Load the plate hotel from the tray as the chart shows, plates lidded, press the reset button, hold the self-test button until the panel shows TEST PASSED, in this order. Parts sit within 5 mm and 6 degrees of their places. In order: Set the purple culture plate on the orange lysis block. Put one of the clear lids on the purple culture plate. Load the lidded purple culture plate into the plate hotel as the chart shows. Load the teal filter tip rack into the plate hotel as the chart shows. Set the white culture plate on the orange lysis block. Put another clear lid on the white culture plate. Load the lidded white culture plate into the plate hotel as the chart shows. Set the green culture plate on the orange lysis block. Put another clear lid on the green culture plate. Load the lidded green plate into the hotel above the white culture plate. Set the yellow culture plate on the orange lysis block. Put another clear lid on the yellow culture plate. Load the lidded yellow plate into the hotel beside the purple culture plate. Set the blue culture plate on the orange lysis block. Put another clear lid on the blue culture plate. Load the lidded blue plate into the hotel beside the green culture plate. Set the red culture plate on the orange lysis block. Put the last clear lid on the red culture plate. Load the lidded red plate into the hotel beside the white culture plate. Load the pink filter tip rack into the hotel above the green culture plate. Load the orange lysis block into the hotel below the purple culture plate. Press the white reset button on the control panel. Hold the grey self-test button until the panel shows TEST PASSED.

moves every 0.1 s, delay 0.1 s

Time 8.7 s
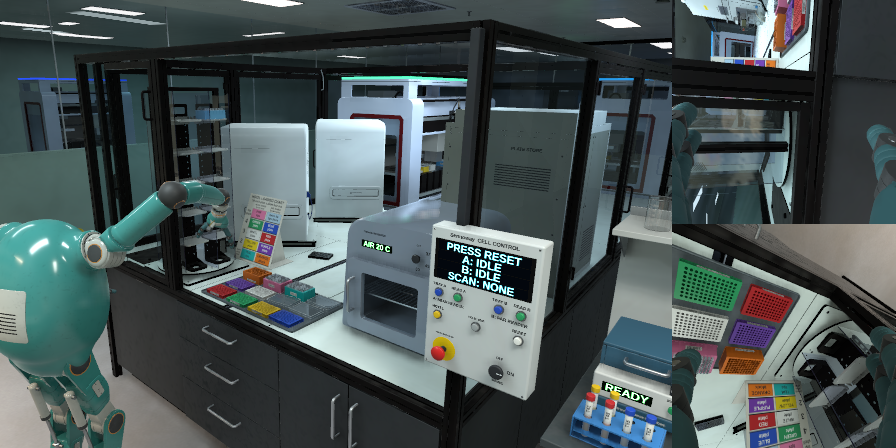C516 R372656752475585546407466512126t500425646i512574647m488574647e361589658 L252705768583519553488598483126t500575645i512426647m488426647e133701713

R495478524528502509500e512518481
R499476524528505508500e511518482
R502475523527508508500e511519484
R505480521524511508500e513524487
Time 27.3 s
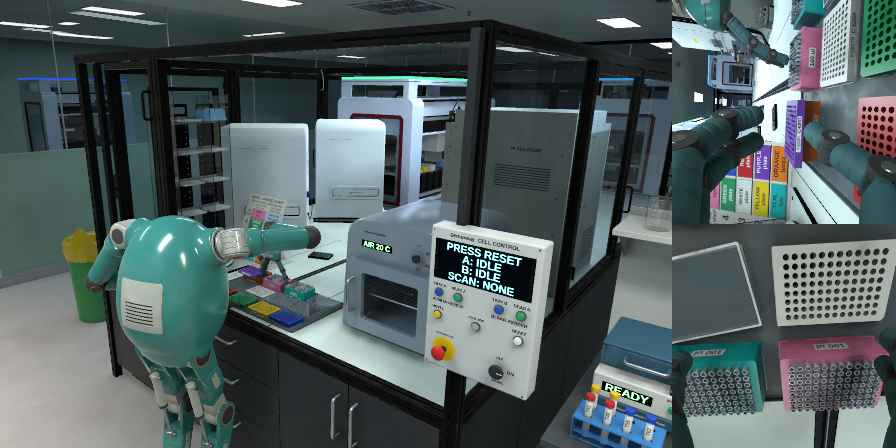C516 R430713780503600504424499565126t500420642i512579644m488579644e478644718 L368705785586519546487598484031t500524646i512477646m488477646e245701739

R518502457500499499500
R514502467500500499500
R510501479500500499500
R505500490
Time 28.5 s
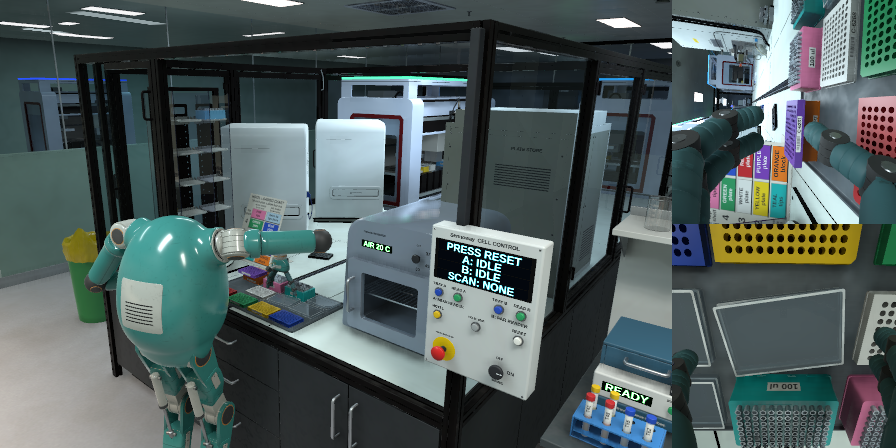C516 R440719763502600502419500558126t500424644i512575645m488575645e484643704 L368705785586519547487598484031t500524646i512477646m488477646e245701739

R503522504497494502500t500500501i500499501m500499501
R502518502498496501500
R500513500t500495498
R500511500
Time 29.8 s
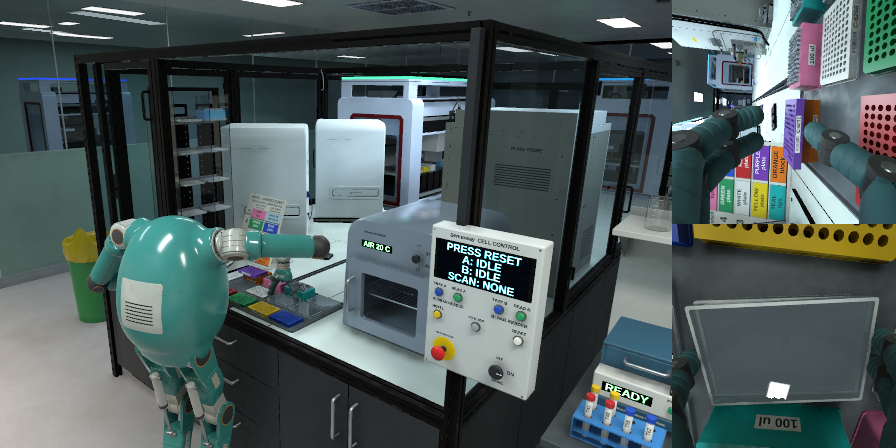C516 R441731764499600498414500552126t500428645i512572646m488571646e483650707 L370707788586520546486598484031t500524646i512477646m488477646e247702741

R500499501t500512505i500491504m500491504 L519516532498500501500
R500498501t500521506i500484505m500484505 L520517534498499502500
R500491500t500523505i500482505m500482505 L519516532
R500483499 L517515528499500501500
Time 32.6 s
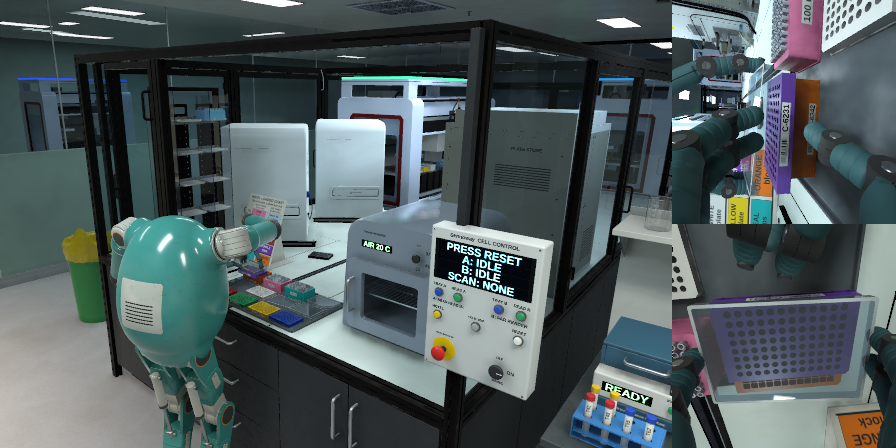C516 R396714826501600509424495565124t500430646i512570647m488570647e430647755 L384718810585524546483597480031t500524646i512477646m488477646e263702759

hold
R499504500
R499507500
R499508501499499500500
R499507501
R498505501
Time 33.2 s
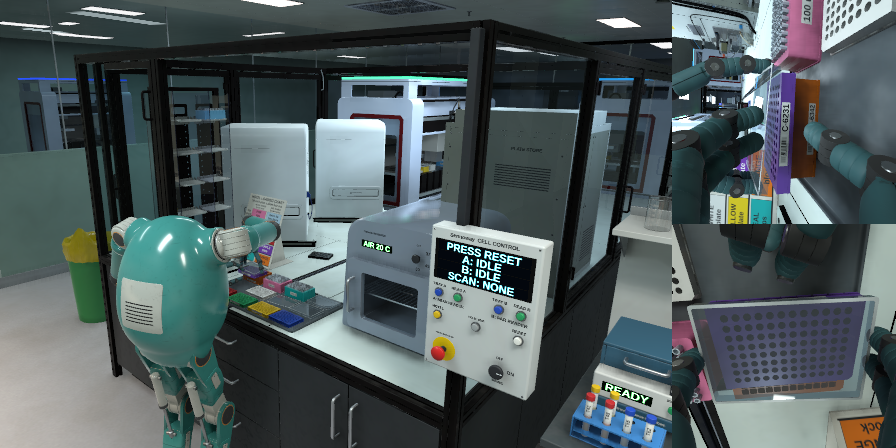C516 R396716826501600508424496565124t500430646i512570647m488570647e429648755 L384718810585525546483597480031t500524646i512477646m488477646e263702759

R499503501
R499501502
R498501503
R499500504
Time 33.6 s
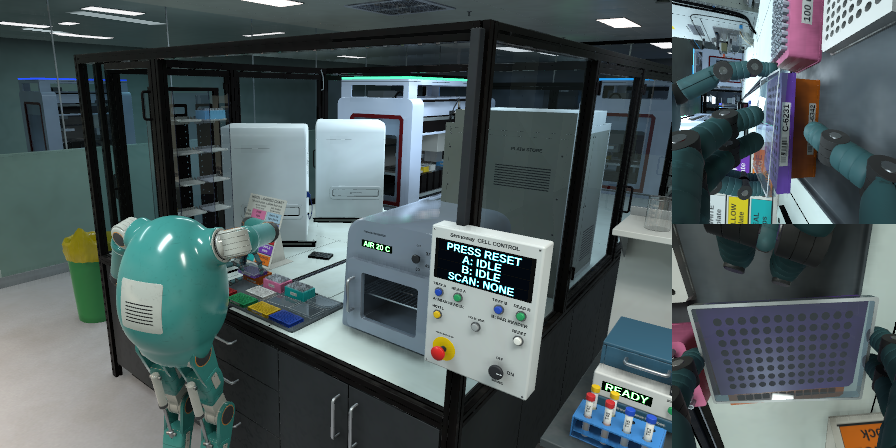C516 R395718826501600508424496564124t500430646i512570647m488570647e427649755 L384718810585525546483597480031t500524646i512477646m488477646e263702759

R500500505499500500500
R501502504498500500500
R500504503496500500500
R500504503496500500500
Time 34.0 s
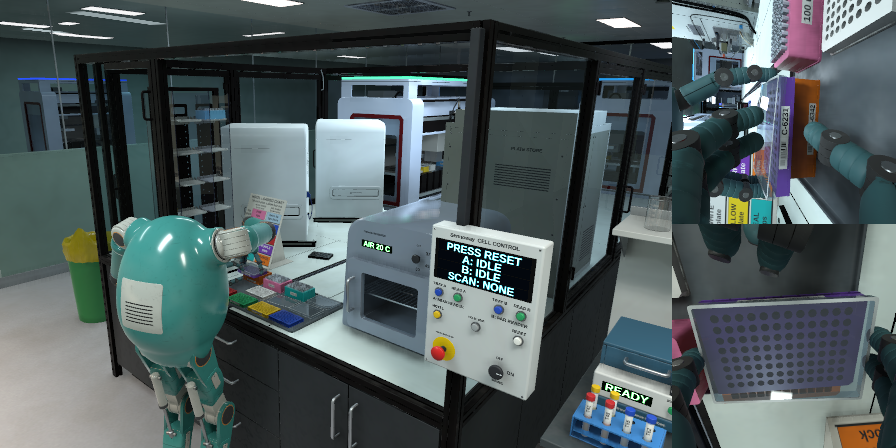C516 R395718828501600506424497564124t500430646i512570647m488570647e423649756 L384718810585525546483597480031t500524646i512477646m488477646e263702759

R500503502496500500500
R500503500497500500500
R500502500
R500502500499500500500
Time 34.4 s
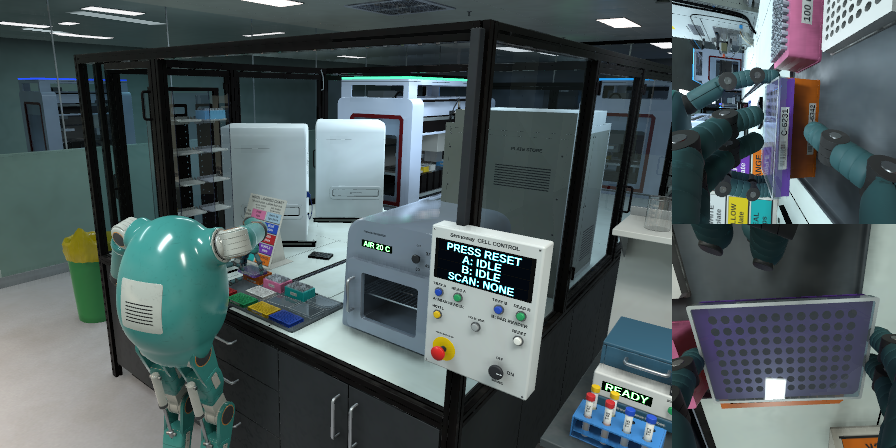C516 R395720829501600500424500564124t500430646i512570647m488570647e413650757 L384718810585524546483597480031t500524646i512477646m488477646e263702759

hold
hold
Rt500521504i500482504m500482504
Rt500515503i500486503m500486503 L501500501
Rt500505501i500495501m500495501 L503502505
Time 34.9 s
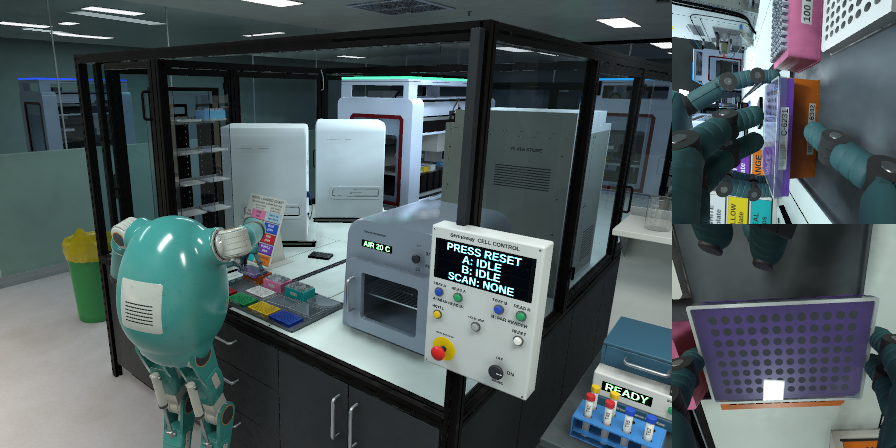C516 R395720829501600499424501564124t500430646i512570647m488570647e412650757 L384718810585525546483597480031t500524646i512477646m488477646e263702759

R500500500t500499500i500501500m500501500 L505503509
R501499501t500499501i500503500m500503500 L507504513500501500500
R501496501t500498501i500504500m500504500 L509505516
R500489500t500497500i500504499m500504499 L510504515500501500500
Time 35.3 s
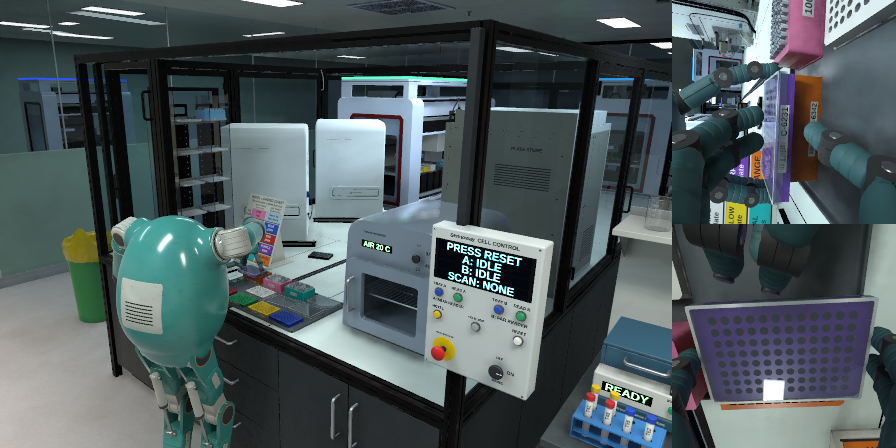C516 R395720829501600499424501564126t500427646i512572647m488572647e412649757 L386720814586525546483597480031t500524646i512477646m488477646e265702762

R501483499t500494497i500505497m500505497 L510504512
R506480495 L508503510
R514481489i500503498m500504498 L507502508
R526488481i500502499
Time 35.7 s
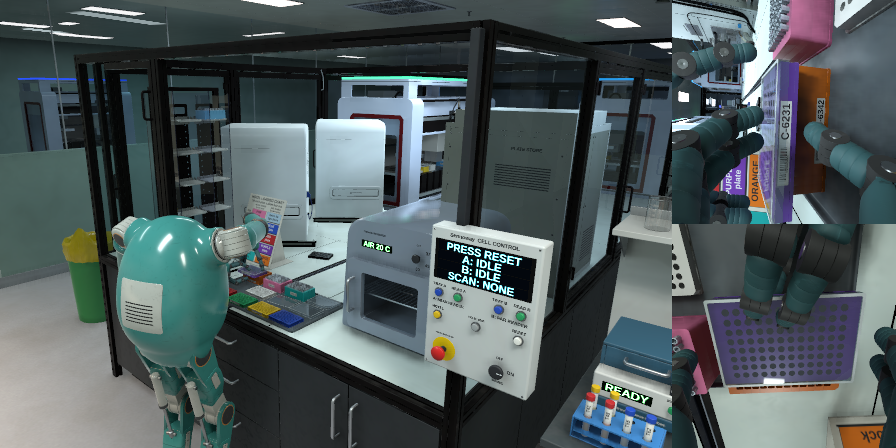C516 R396713828501600499424501564126t500422644i512577645m488577645e418646757 L390722820586524545483597481031t500524646i512477646m488477646e270700766

R535495473e561496483
R540497469500500501500t500499499e560496477 L500500500
R542497468e554498473
R542496468e548498471
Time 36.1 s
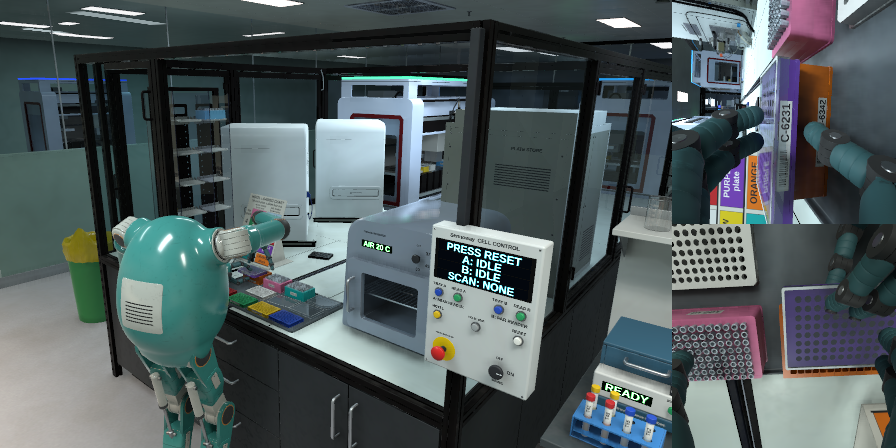C516 R410710817501600500424501564126t500420643i512578644m488580644e443645750 L391722821586525545483596480031t500524646i512477646m488477646e271700767

R542499467e544498469
R542498468500501500500
R542497468
R542498468
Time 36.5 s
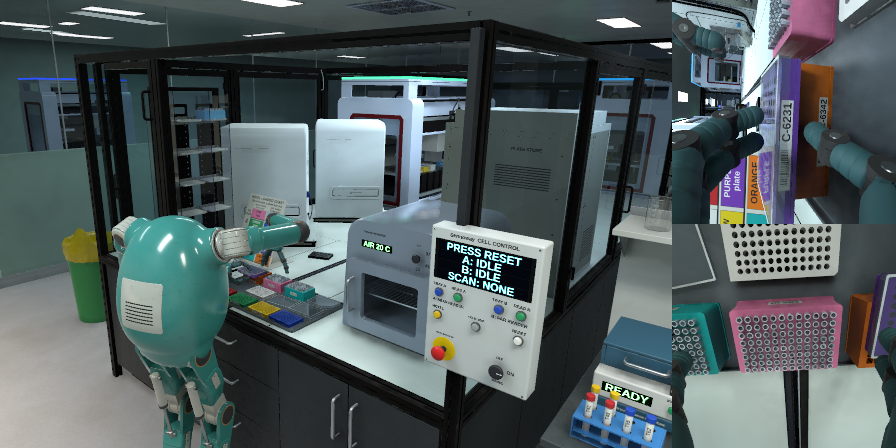C516 R432708801500600501424500565126t500420642i512578644m488580644e467643732 L391722821586524545483597480031t500524646i512477646m488477646e271700767

R542498469
R540498470
R537497472e521491467
R527498479
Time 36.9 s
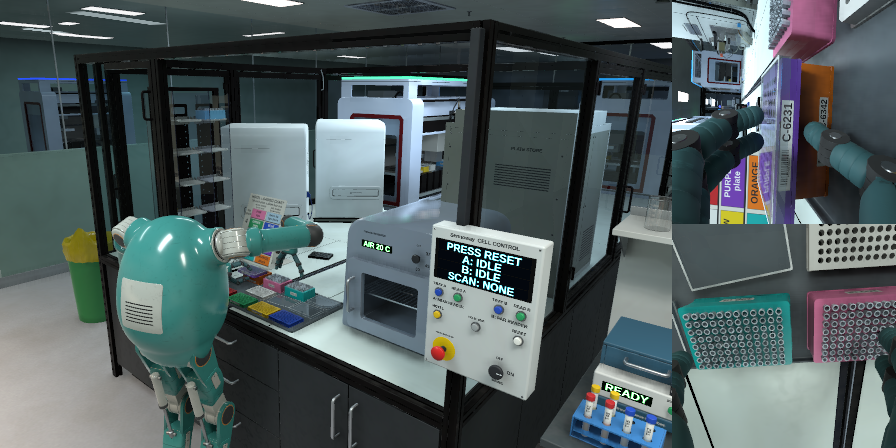C516 R448707789500600501424500565126t500420642i512578644m488579644e477642720 L391722821586525545483597480031t500524646i512477646m488477646e271700767

R518499487
R509500494
hold
hold
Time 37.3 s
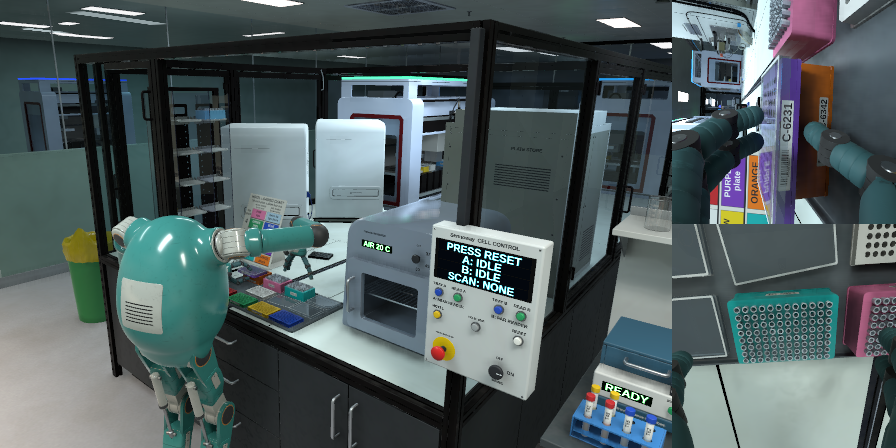C516 R457707783500600500424500565126t500420642i512578644m488579644e481640712 L391722821586525545483597480031t500524646i512477646m488477646e271700767

hold
R500508501t500505503i500496502m500495503 L500500500501500499500t500495500i500505500m500505500
R501517503500499500500 L500501500502500498500
R502525504 L500502500502500498500t500495500
R503530504i500499500m500496501 L500500499503500498500t500495500i500505500m500505500
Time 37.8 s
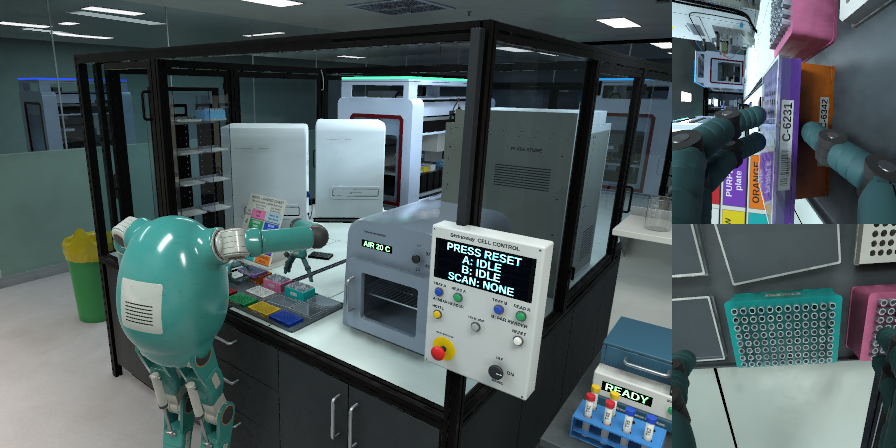C516 R457710783500600500424500565126t500423644i512576645m488577646e481641713 L391722821586523545484597482024t500521646i512480647m488480647e271701766

R501527502i500499501m500499500 L500501500503500498500t500495500i500505500m500505500
R500522500 L500501500502500498500t500495500i500505500m500505500
R500517500 Lt500495500i500505500m500499500
R501515500 L500501500t500497499i500501499m500502499
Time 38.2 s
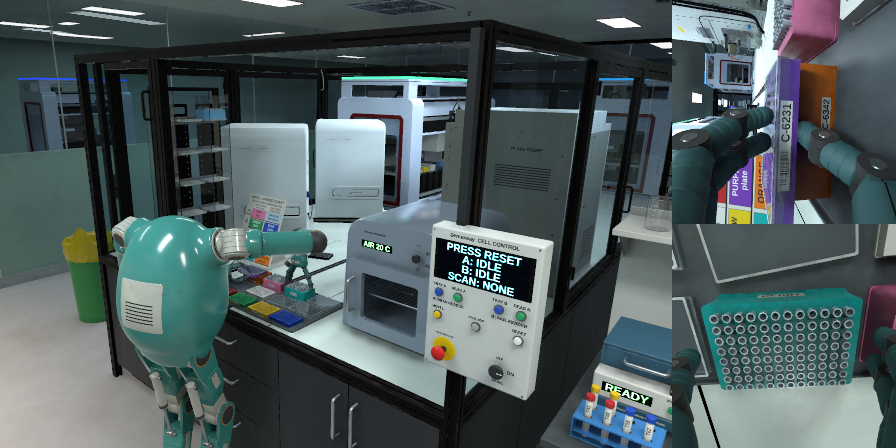C516 R457722784500600500424500564126t500425645i512575646m488574647e479647714 L391722821587518546487598486015t500516646i512484647m488483647e272704763

R500509501 Lt500492496i500506497m500507497
Lt500486493i500511495m500514495
Lt500482491i500515494m500517494
Lt500483492m500516494
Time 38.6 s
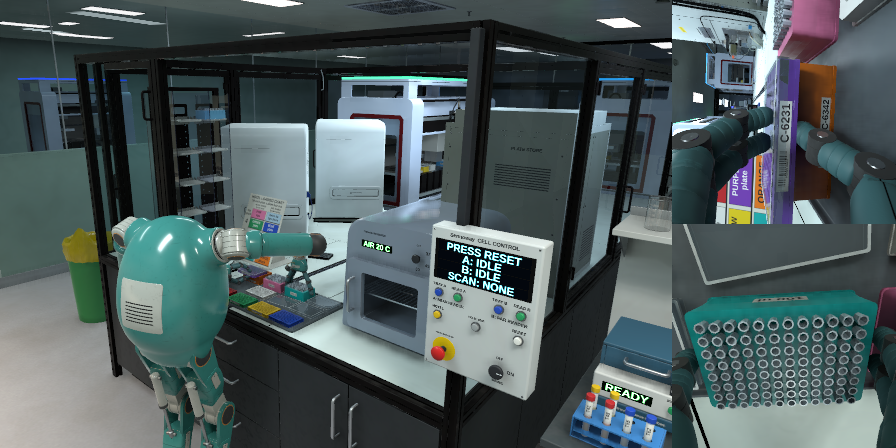C516 R457726784500600500424500564126t500425645i512574646m488574646e479650715 L391722821587518546487598486012t500514645i512485646m488484646e272704763

hold
L500499500500500500500
L499493499502500499500
L498484498503499497500
L497474500503493497500
